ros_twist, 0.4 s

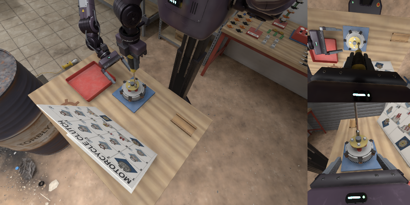R 337 -178 936, 1 84 -54, 100 -1 0, 110. L 339 -67 1102, 1 0 -100, 1 100 0, 29. Base. Camera 611 255 1539, -38 -28 -88, -65 76 4

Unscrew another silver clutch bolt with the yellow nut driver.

right_twist: {linear: {x: 0.000, y: 0.000, z: 0.000}, angular: {x: 0.00, y: 0.00, z: 0.00}}
right_gripper: {position: 0.110}
left_twist: {linear: {x: 0.002, y: -0.004, z: 0.001}, angular: {x: -0.01, y: 0.02, z: 2.08}}
left_gripper: {position: 0.000}
cmd_vel: {linear: {x: 0.000, y: 0.000}, angular: {z: 0.000}}
